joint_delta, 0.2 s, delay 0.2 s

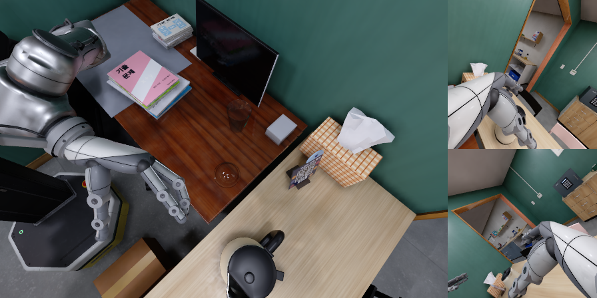R joints 41 30 -14 89 -86 40 -140, 680 -31 375, -8 100 -5, 99 9 11, 104, tips 9 -10 133, 25 112 135, 7 113 135, -11 113 131. L joints 6 85 28 111 -120 64 -77, 598 495 449, 78 -40 -49, -48 -88 -4, 104, tips 9 10 133, 25 -112 135, 6 -113 135, -11 -113 131. Torso joints 631. Camera 696 566 780, -28 28 -92, 69 72 1

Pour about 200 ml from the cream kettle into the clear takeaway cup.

R500499502500500502499500 L658505266330593438248500
